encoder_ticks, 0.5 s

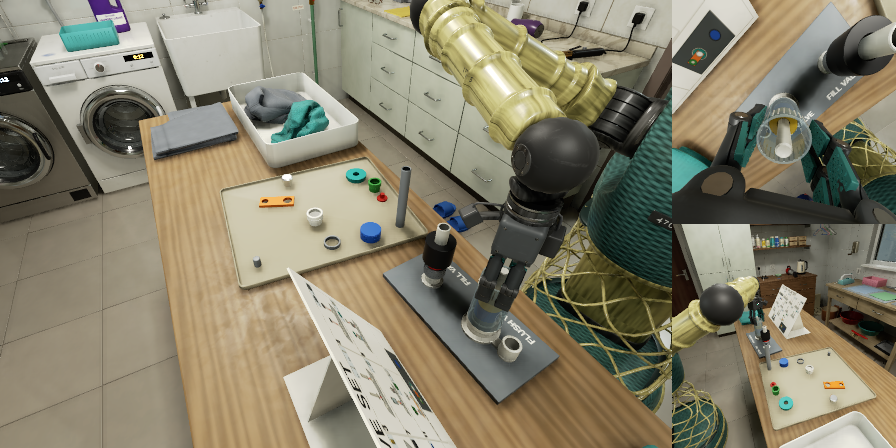R joints 127 37 65 107 -62 -81 -49, 684 -101 148, -1 0 -100, -94 -34 0, 56. Torso joints 457. Camera 1102 39 612, -43 -60 -67, -79 61 -3
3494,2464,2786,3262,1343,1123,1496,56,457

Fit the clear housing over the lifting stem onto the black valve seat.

3489,2464,2779,3268,1336,1134,1498,46,457
